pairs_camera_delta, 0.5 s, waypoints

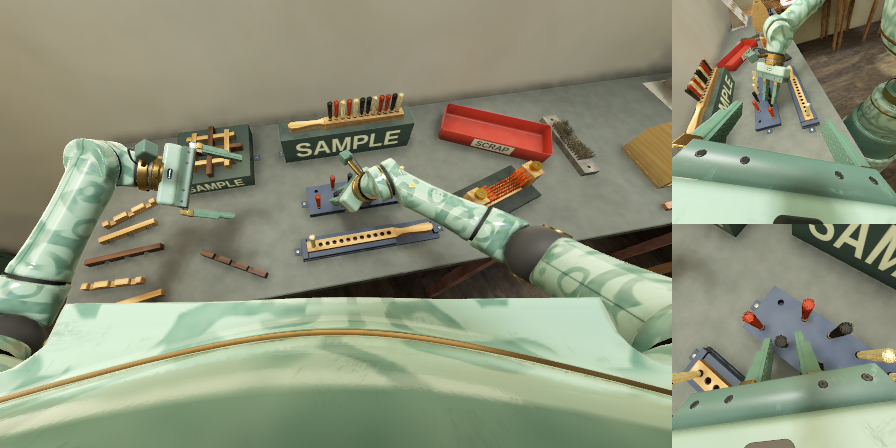R 6 -78 724, -48 6 88, 53 -78 35, 30. L -212 -76 526, 89 12 43, -10 99 -7, 110. Camera 678, 0 -45 -90

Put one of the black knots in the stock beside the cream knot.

R: position x=+0 y=+0 z=+0 rotation rx=+0.1 ry=-0.1 rz=-0.1 grip=-19 | L: position x=+0 y=+0 z=+0
